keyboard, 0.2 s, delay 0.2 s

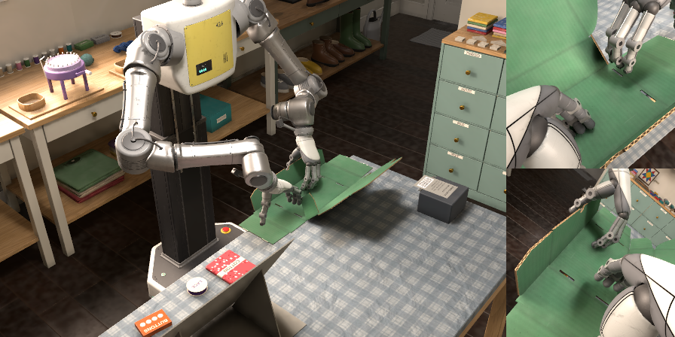R 31 1135 1483, -3 100 -4, 67 5 74, 104, tips 7 -23 126, 25 126 127, 6 126 127, -12 128 123. L 106 1148 1682, -34 94 -1, -56 -20 80, 82, tips 10 0 134, 24 -96 136, 7 -99 135, -10 -96 131. Base. Camera 2059, -2 55 84, 100 4 0

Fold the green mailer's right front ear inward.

R> a38 r24 w11 L> x20 thumb 0 5 0 middle 1 2 0 ring 0 4 0
